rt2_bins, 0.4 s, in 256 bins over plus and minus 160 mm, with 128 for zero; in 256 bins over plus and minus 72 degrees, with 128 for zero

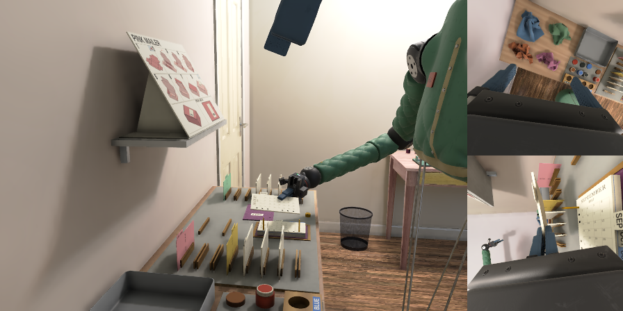R 547 -271 133, 58 80 -18, 9 -28 -96, 4. L 586 762 604, 36 2 -93, 4 -100 0, 110. Base. Camera 599 1050 573, 9 -97 -21, -100 -9 -1

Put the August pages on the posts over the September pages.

0 108 115 107 136 135 120 255 128 128 128 128 128 128 0 128 128 128
